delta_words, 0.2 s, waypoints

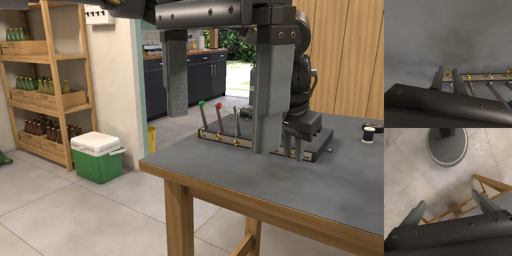R 18 68 245, 0 100 0, -56 0 83, 110. L 235 269 640, 21 93 31, -66 -9 75, 21. Base. Camera 1159, 0 30 95, 100 2 0

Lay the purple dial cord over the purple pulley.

R away 1 L right 0 tipaway 0 close 6 B500500500
